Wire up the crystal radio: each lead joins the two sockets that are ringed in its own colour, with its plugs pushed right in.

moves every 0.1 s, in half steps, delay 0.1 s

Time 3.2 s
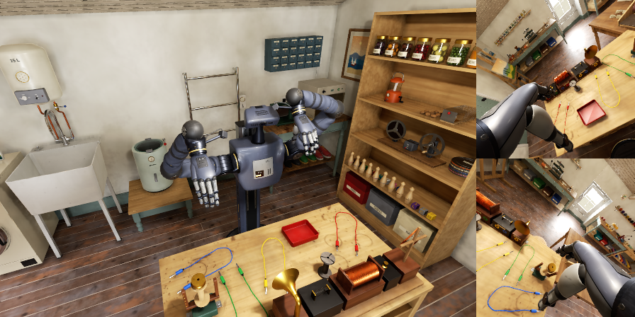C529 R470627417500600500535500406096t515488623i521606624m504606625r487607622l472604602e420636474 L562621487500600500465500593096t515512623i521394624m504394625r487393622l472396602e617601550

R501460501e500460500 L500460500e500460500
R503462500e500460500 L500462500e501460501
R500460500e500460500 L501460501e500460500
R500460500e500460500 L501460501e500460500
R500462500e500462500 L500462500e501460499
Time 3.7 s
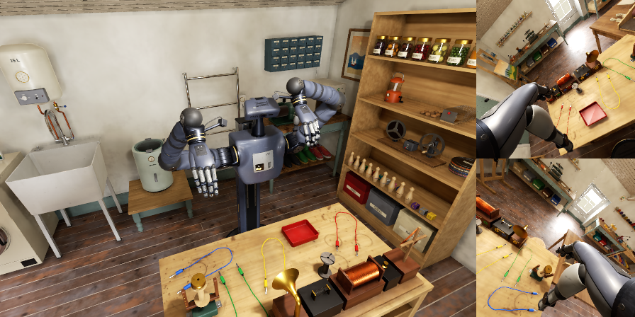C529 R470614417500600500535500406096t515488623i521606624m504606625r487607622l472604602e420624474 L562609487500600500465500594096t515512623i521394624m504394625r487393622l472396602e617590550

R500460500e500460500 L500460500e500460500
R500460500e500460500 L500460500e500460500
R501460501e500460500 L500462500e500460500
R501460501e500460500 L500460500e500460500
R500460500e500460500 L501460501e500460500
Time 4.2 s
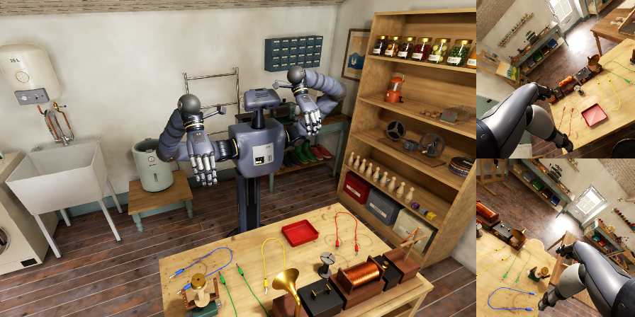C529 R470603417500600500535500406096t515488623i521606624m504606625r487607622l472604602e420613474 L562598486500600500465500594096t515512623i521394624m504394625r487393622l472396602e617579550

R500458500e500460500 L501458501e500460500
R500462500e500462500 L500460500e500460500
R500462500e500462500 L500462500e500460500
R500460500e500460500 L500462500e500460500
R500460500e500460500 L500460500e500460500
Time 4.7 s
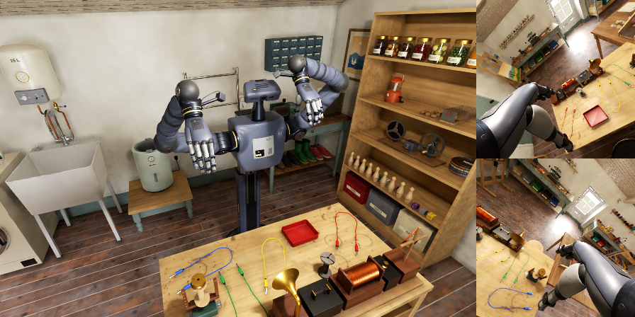C529 R470592417500600500535500406096t515488623i521606624m504606625r487607622l472604602e420603474 L562587486500600500465500594096t515512623i521394624m504394625r487393622l472396602e617568550

R500460500e500460500 L500460500e500460500
R500460500e500460500 L500460500e500460500
R500458500e500460500 L500460500e500460500
R501460501e499460501 L500460500e500460500
R500462503e499462501 L501460501e500460500
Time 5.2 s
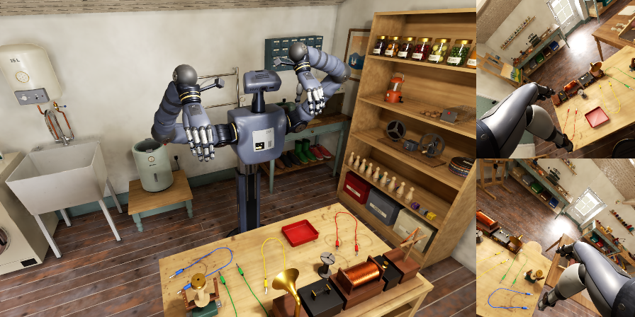C529 R470581417500600500535500406096t515488623i521606624m504606625r487607622l472604602e420591474 L562576486500600500465500594096t515512623i521394624m504394625r487393622l472396602e617556550

R499464501e497464500 L501464501e503462500
R500472500e494468500 L499472501e506462500
R500480500e496476501 L500480500e503472500
R500488500e499488501 L500490500e501486501
L500496500
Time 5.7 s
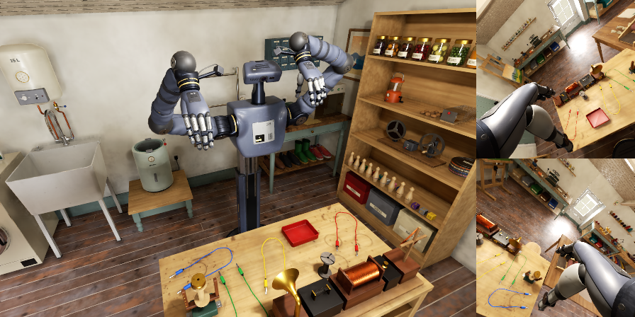C529 R470573417500600500535500406096t515488623i521606624m504606625r487607622l472604602e419582474 L562567487500600500465500594096t515512623i521394624m504394625r487393622l472396602e618547550

hold
hold
hold
B503500500
B511500500
B519500500
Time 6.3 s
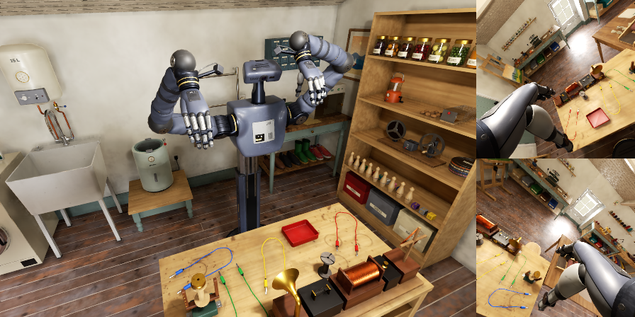C529 R470572417500600500535500406096t515488623i521606624m504606625r487607622l472604602e419582474 L562567486500600500465500594096t515512623i521394624m504394625r487393622l472396602e618546550

B518500500
hold
hold
hold
hold
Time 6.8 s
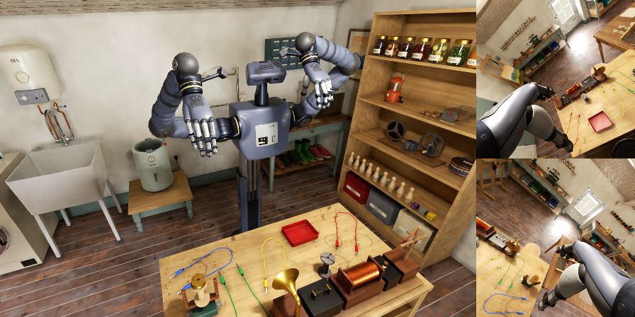C529 R473573408500600501535501406096t515488623i521606624m504606625r487607622l472604602e421582468 L565568478500600501464499593096t515512623i521394624m504394625r487393622l472396602e620546544

hold
hold
hold
hold
hold
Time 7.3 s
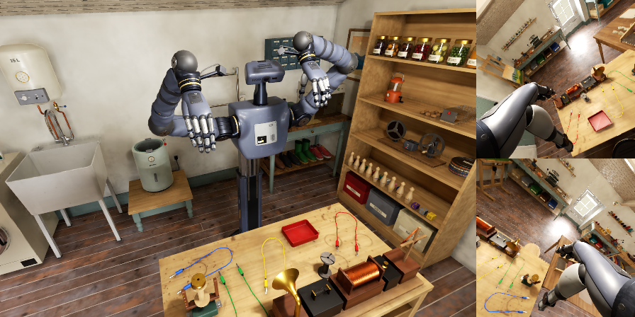C529 R472572410500600500535500406096t515488623i521606624m504606625r487607622l472604602e421582468 L565567480500600500465500594096t515512623i521394624m504394625r487393622l472396602e620546544

hold
hold
Li499500500m500510500r500504501
Li497500500m500534493r500524499l501512505
R501502496 Li495500500m501555471r501557481l504543504
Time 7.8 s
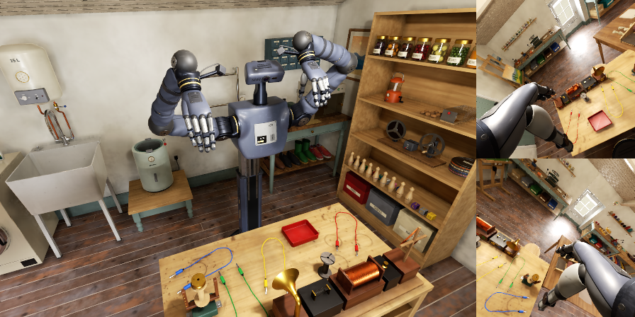C529 R472572411500600500535500406096t515488623i521606624m504606625r487607622l472604602e421582468 L564567481500600500465500594096t515512623i521394624m504396625r487394622l472396602e620546544

L500500500i495500500m502548457r502559455l507562480
Lm502526462r503537450l505549456
Lm501507480r501511468l502521457
Lm500502493r501501489l500501476
Lm500500495r500500497l501500495
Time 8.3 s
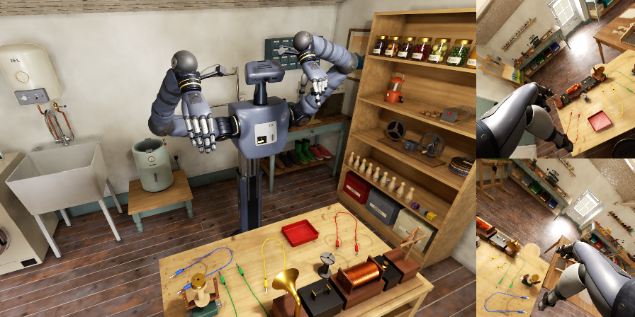C529 R472572411500600500535500406096t515488623i521606624m504606625r487607622l472604602e421582468 L564567480500600500465500593072t515512623i515395624m506456581r490460575l478462574e620546544

Lr500499496l501499497
L501504499t500495502i500510502
L507516493501498501500t500488501i500517498
L517534486500494503500i500516496
L529556481499490504500t500489499i500513488
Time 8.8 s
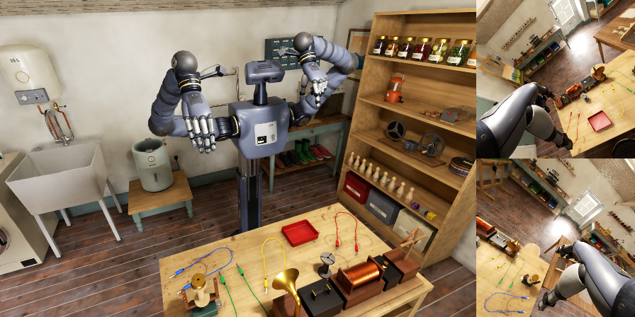C529 R472572411500600500535500406096t515488623i521606624m504606625r487607622l472604602e421582468 L565568480500600500464499593061t515507624i515405625m506456575r490460566l479461560e621547544

L537578481499488504500t500490494i501512485
L544596480497486506500t500488487i501511488e544534502
L548608478496484507500t500489484i501510494e545538504
L550614477496482507500t501489488i501509499e542542498
L550614477496482507500t501489494i501505500e540544492
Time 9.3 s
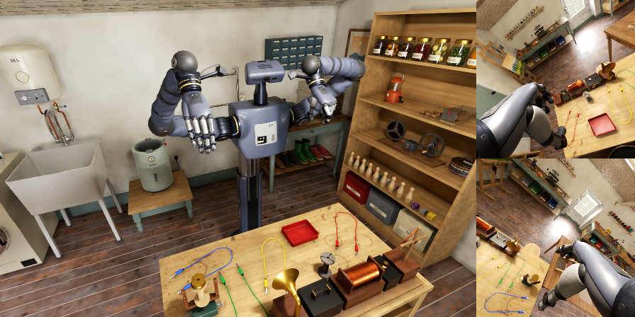C529 R472572411500600500535500406096t515488623i521606624m504606625r487607622l472604602e421582468 L574588474496600498454499589034t516489615i516425608m506456575r490460566l479461559e631555544

L549612475497482506500t501490498i500503500e537546489
L549612475497482506500t500498499i501505499m500500499r500500499e533546488
L549614475494482506500t500491497i502514494m500500497r500500497l500500498e531548486
L548614478494482506500t500501500i500499500m500501500r500500499l500501500e530550485
L548614478494482506500t500499500i499496501m500500501r500500501e527552482
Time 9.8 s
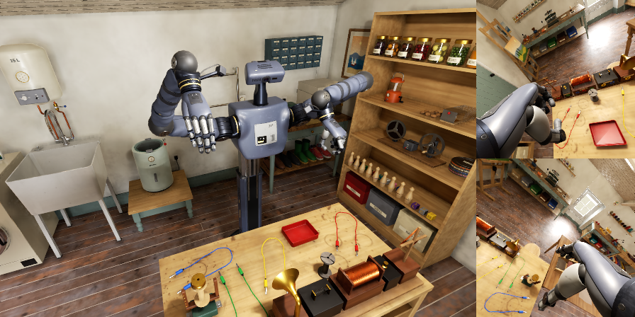C529 R472572411500600500535500406096t515488623i521606624m504606625r487607622l472604602e421582468 L588623467490599493439499579014t517475606i518437606m506456573r490460565l479461559e641568541

L548612478494482506500t501501501i499493503l500500501e523554481
L548612478493482504500e522558479
L550614477493482504500e519560479
L549614475493482504500e516562476
L549614475493482504500e513564476
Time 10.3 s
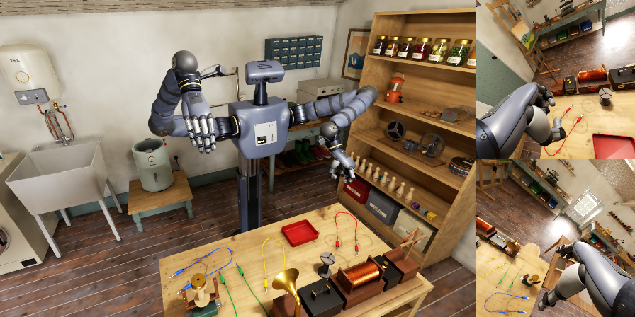C529 R472572411500600500535500406096t515488623i521606624m504606625r487607622l472604602e421582468 L601654460486598486426499567014t517474606i518433608m506456574r490460566l478461559e648583535

L549612475493482504500e513576479
L550612477494482503500e514588483
L550612477493482504500e507582485
L550614477493482504500e504588490
Re503502497 L547614477493482504500e500590489
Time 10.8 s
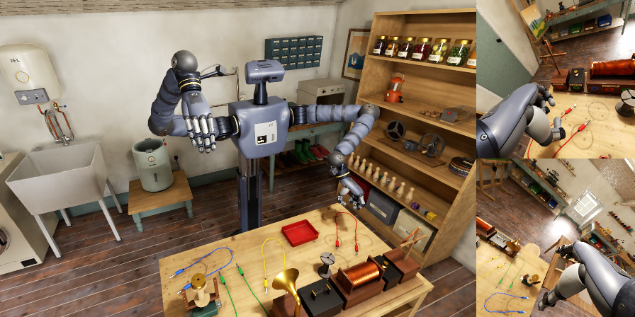C529 R472572411500600500535500406096t515488623i521606624m504606625r487607622l472604602e421582468 L615685454485596478416499554014t517474606i518433608m506456574r490460566l478461559e651604530

L547610477491480503500e490576481
L543606478493482501500
L536598482493484501500e485572487
L524580488493486501500e486570497
L514562492496488501500
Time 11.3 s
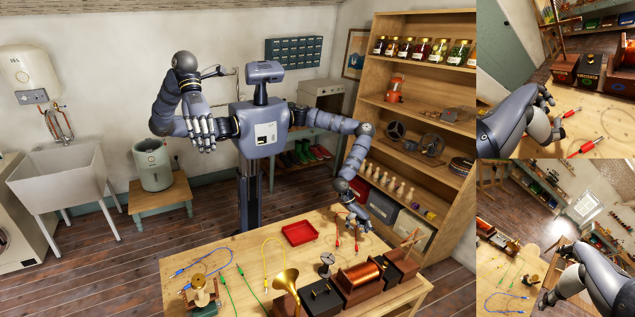C529 R472572411500600500535500406096t515488623i521606624m504606625r487607622l472604602e421582468 L626716448487594470408500540014t517474606i518433608m506456574r490460566l478461559e649625526

L507540496496492501500
L503520497
L500508497
L499502499500498500500
L500498500
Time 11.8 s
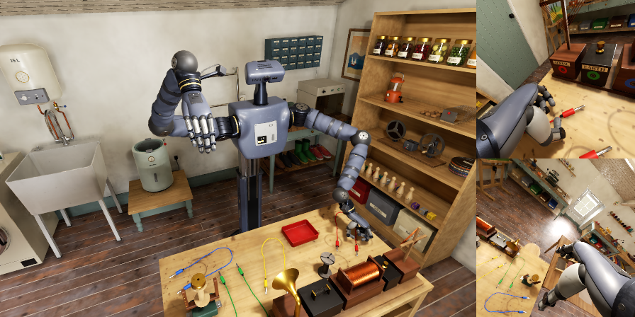C529 R472572411500600500535500406096t515488623i521606624m504606625r487607622l472604602e421582468 L629726447487593467406500534014t517474606i518433608m506456574r490460566l478461559e647634525

hold
hold
L500500500
L499506496
L493516490
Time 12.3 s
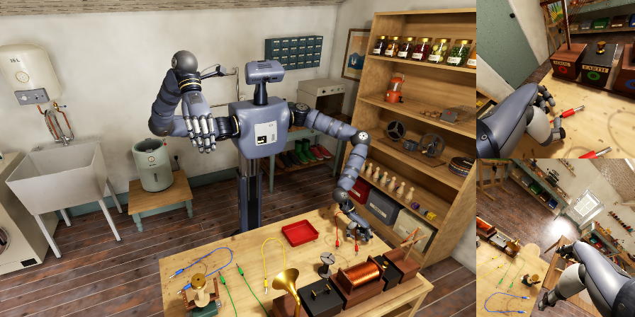C529 R472572411500600500535500406096t515488623i521606624m504606625r487607622l472604602e421582468 L629726446488593467406500534014t517474606i518433608m506456574r490460566l478461559e647634525

L490526484
L492532480499500499500
L493532484
L496528490t500496500i500504500e485514484
L500518497t500495500i500505500
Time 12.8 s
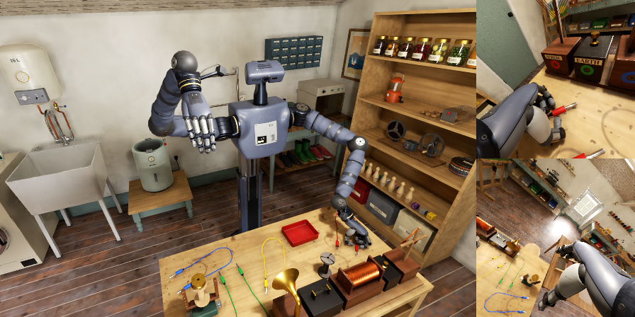C529 R472572411500600500535500406096t515488623i521606624m504606625r487607622l472604602e421582468 L627733442488593466406500534014t517474606i518433608m506456574r490460566l478461559e642639521

L500510500i500505500
Li501505500
Li501505500
Lt500498500i501505500
Lt499497500i500505500
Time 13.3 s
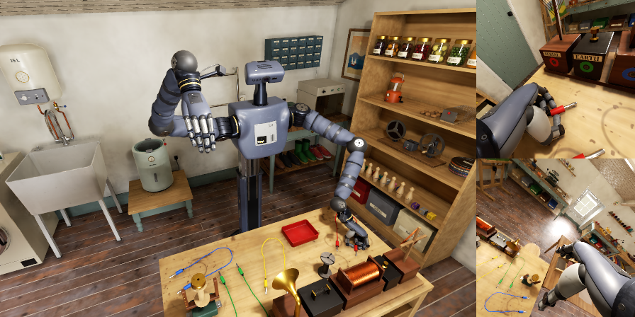C529 R472572411500600500535500406096t515488623i521606624m504606625r487607622l472604602e421582468 L626735442488593466406500534005t518469606i519441608m506456574r490460566l478461559e641640520

Lt500499500i499500500
L500504500t500496498i500505497m500500499r500500499l501500499
Lt501490495i502510494m500500497r500500497l501500497
Lt501486493i503514492
Lm500500497r500500497l501500497
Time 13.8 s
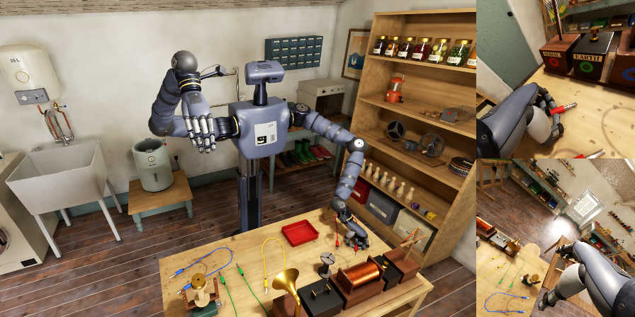C529 R472572411500600500535500406096t515488623i521606624m504606625r487607622l472604602e421582468 L627735442488593466406501534002t518466605i519443607m506456572r490460564l479461558e641641520

Lt502486493i503514492m500500497r500500497l501500498
Lm500500497l500500498
L499498501m500500497r500500497l500500498
L499490501500498500500
L500474500500494500500t501488494i503513493m500500497r500499497l500499498
L503460500500488500500t500493497i501509496m500500497r500499497l500499498
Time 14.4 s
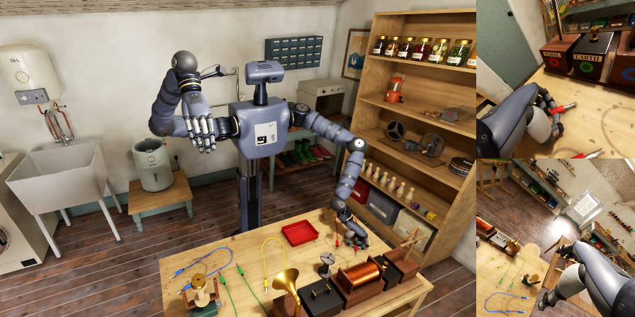C529 R472572411500600500535500406096t515488623i521606624m504606625r487607622l472604602e421582468 L626735442489593466406501533001t518466605i519443607m506456567r490460560l479461554e641640520

L506448503500478500500t500495498i501507497m500500497l500499498
L511440503501468501500m500499498r500499498e504472493
L527442505501458501500t501494497i502508496m500499498l500499499e502472490
L542452506501452499500t501492496i502510495r499498499e499482490
L554476504501450499500t501490495i502511494e492496486
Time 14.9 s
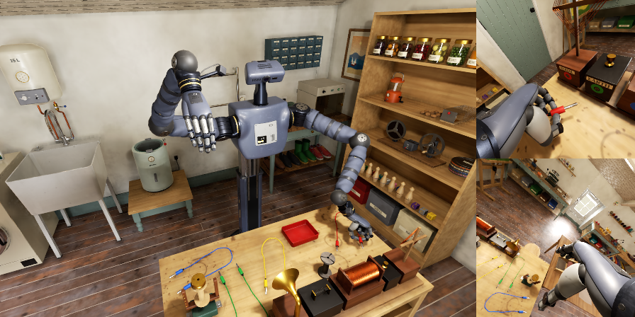C529 R472572411500600500535500406096t515488623i521606624m504606625r487607622l472604602e421582468 L630721443497593464400500509002t518466606i518443608m506455563r490459556l478459551e643634520

L555496494501454501500t501488494i502512493
L547514485501462501500t501490494i502511493
L533526479501470499500t500494497i501507496
L517528478501482499500t501493497
L509524478500490500500
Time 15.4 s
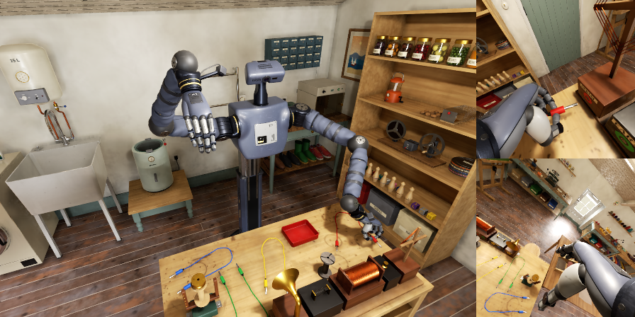C529 R472572411500600500535500406096t515488623i521606624m504606625r487607622l472604602e421582468 L643721441510594467405500470002t518466606i518443608m506455562r490457556l478459551e638637514

L505516485t501494497
L503508492499498499500
L503504497
L500502497
L500498497
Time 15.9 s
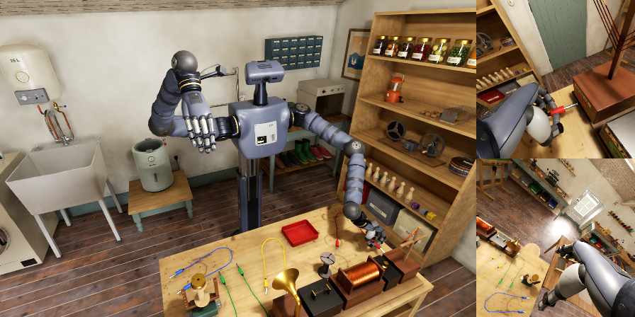C529 R472572411500600500535500406096t515488623i521606624m504606625r487607622l472604602e421582468 L645725437512594467406500465002t518466606i518443608m506455562r490457556l478459551e633640511

L500498497
hold
hold
hold
L501500499500496500500
L501500496500494500500
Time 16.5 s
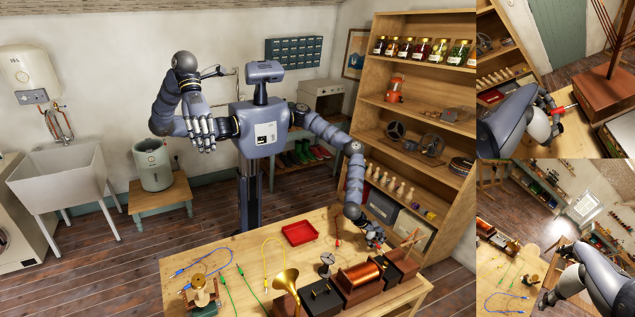C529 R472572411500600500535500406096t515488623i521606624m504606625r487607622l472604602e421582468 L645724436512594467406500465002t518466606i518443608m506455562r490457556l478459551e633640510

L503500492501494501500
L506500489501494501500
L504500487
L504500487
L504498490
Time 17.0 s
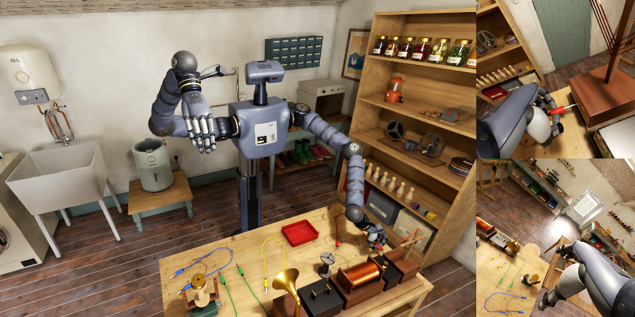C529 R472572411500600500535500406096t515488623i521606624m504606625r487607622l472604602e421582468 L646725434513594469408500461002t518466606i518443608m506455562r490457556l478459551e630641508

L502498493
hold
hold
hold
L504500493t500490495i502510494m500500501
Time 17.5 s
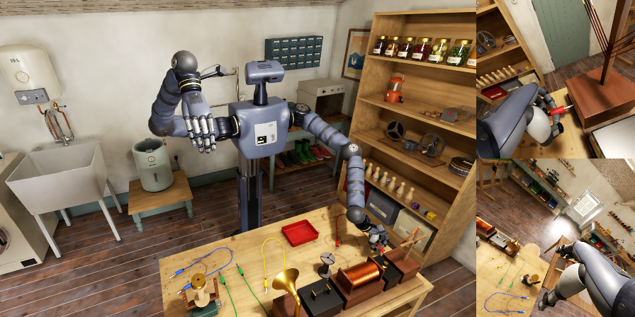C529 R472572411500600500535500406096t515488623i521606624m504606625r487607622l472604602e421582468 L647724432513594468408500461002t518466606i518443608m506455562r490457556l478459551e629642507

L506500486t501487493i503513492
L506498483
L506498477t502485492i503515491
L507498476t503482490i504518489m500500499
L507498476t504479488i505520487
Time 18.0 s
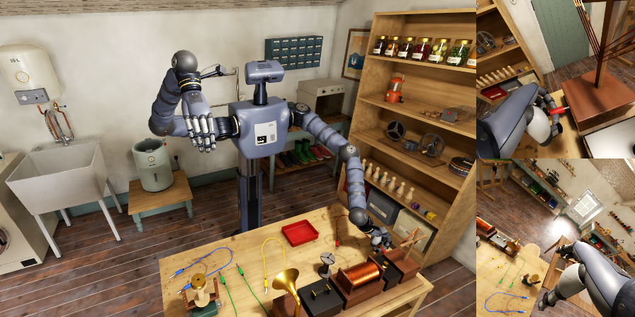C529 R472572411500600500535500406096t515488623i521606624m504606625r487607622l472604602e421582468 L648724429513594469408500460001t516465606i519443607m506455563r490457556l478459551e626643505

L509498472t505477485i505522484
L510498468t506475483i506524481
L513498465t508473481i507526479
R503504489 L512498461497502500500t509474482
L510498468
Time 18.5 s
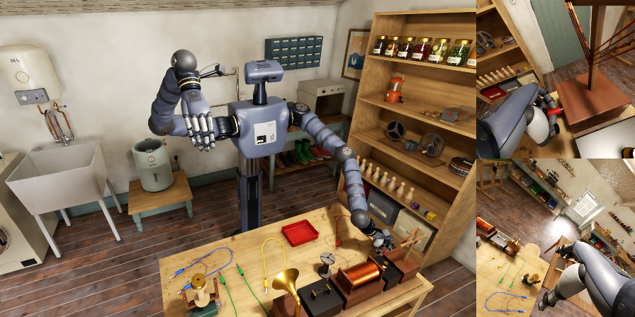C529 R472572412500600500535500406096t515488623i521606624m504606625r487607622l472604602e421582468 L649725426513594468408500460000t511464604i518443608m506455562r490457556l478459551e621644502

L509496480
R506502494
Lt508480488i505522485
L507496485t503493497i502509496
L506496489t500501500i500499500
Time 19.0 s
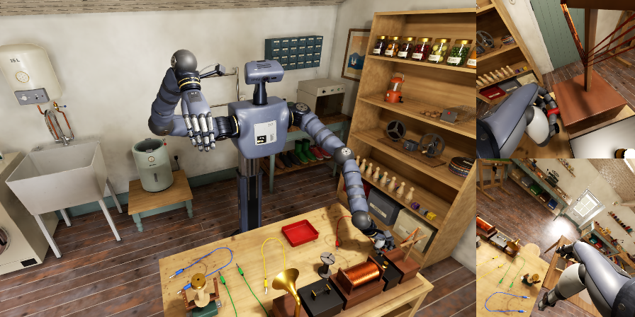C529 R472572412500600500535500406096t515488623i521606624m504606625r487607622l472604602e421582468 L649725425514594468408500460000t511463604i518442608m506455562r490457556l478459551e619645501

L504498496t500502500i500498500
L501500501t500503500i499498499e510490502
L500500506t500504500i499497499
R500498503 L500500506t503507502i499494499m500501505r500500503l500500503
Lt505505501m500501506r500501504l500501503
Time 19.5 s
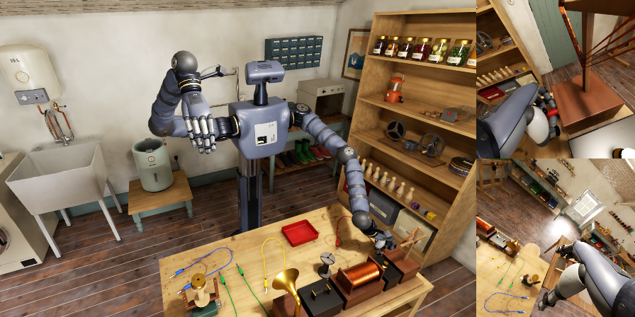C529 R472572411500600500535500406096t515488623i521606624m504606625r487607622l472604602e421582468 L649724424513594468408500461006t511468605i518438608m506455563r490457556l478459551e622643502

Lt505502501i500498500m500499507r500502507l501502506
L500498500m500500506r500501504l501501503
L499494501t502499500m500500505r500499503l500500503
L496486507m500501504r500500502l500500502
R499500501 L493474518500502500500t501500500r500500502
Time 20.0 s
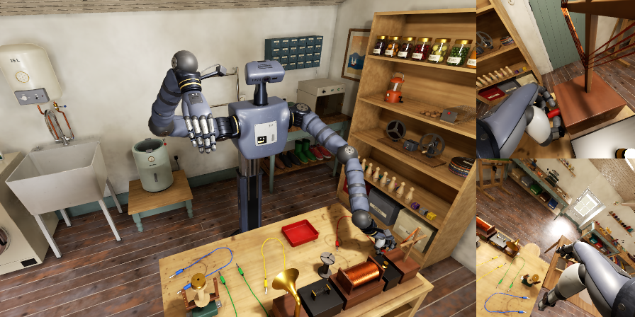C529 R472572411500600500535500406096t515488623i521606624m504606625r487607622l472604602e421582468 L649723425513594468408499461011t517471606i518435608m506456573r490458563l478460557e622642502

L488466528500506500500t500503500i499498500
L475464541500512500500r500500501l501500501
L458466552500522500500r500501501
L437478558500532500500i500499500e553468543
L417490561500540500500r500501501l500501501
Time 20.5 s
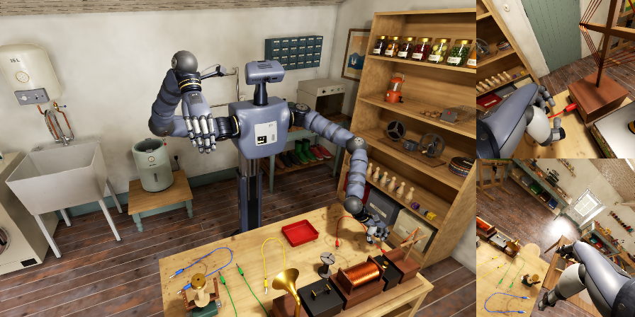C529 R472572411500600500535500406096t515488623i521606624m504606625r487607622l472604602e421582468 L642715436509593466404500473014t517474606i517433608m506457574r490459565l479460559e636636511

L401506559500544500500
L397518555501546501500
L404528548501546501500
L422532540499544501500e505524520
L444534529499536501500e504526518
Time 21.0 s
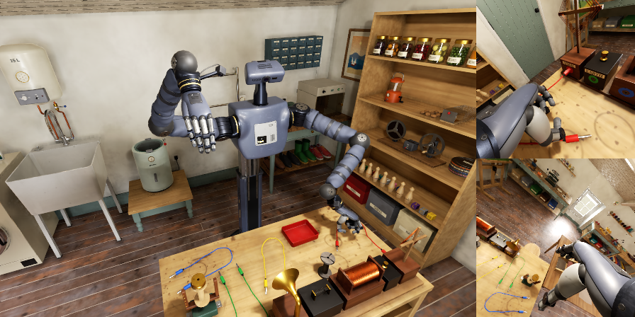C529 R472572411500600500535500406096t515488623i521606624m504606625r487607622l472604602e421582468 L616718450495593465401500515014t517474606i517432608m506457574r490460566l478461560e643634519

L464534518500528500500
L483528508500520500500
L494520503501512501500
L501510501
hold
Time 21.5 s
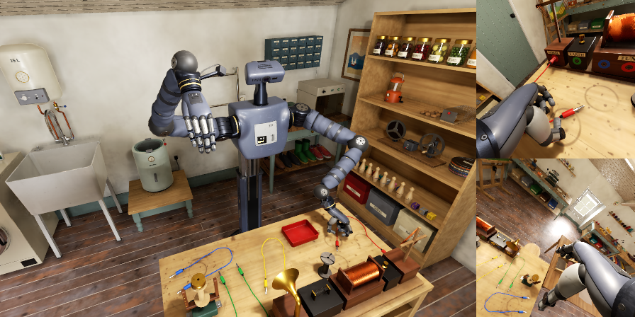C529 R472572411500600500535500406096t515488623i521606624m504606625r487607622l472604602e421582468 L609725454488594467406500534014t517474606i517432608m506457574r490460566l478461560e643639522

L501500499
hold
hold
L499508496
L496516490497498500500
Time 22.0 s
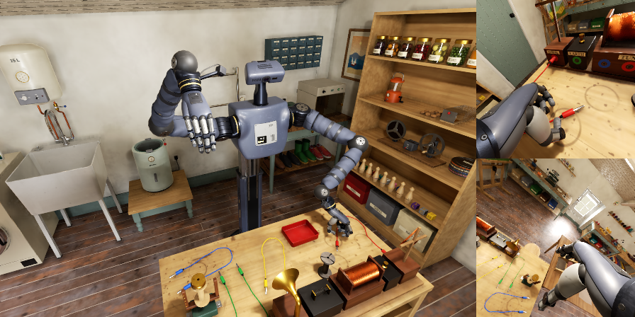C529 R472572411500600500535500406096t515488623i521606624m504606625r487607622l472604602e421582468 L609726453487594467406500534014t517474606i517432608m506457574r490460566l478461560e643639522

L492526483497496500500
L490532479
L493532481500498500500
L495530489t501496500i501504500
L499520496i501505500
